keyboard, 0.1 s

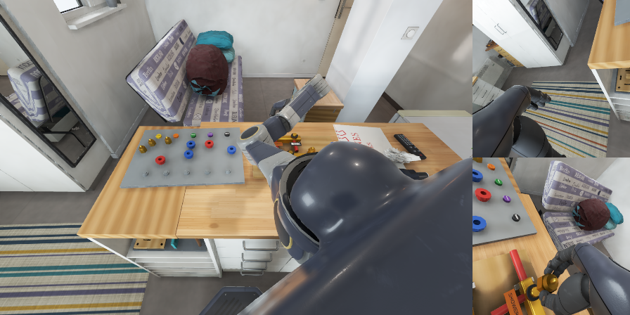R 190 502 658, 0 100 0, -60 0 80, 23, tips 16 30 124, 24 68 125, 7 67 125, -10 42 56, -22 42 51. L -508 484 -37, 0 100 0, 71 0 -71, 96, tips 15 12 123, 21 -106 124, 4 -106 125, -13 -107 122, -28 -104 102. Base. Head -45 48. Camera 1549, 0 74 67, 100 0 0

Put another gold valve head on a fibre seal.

R> d21 w3 q1 x15
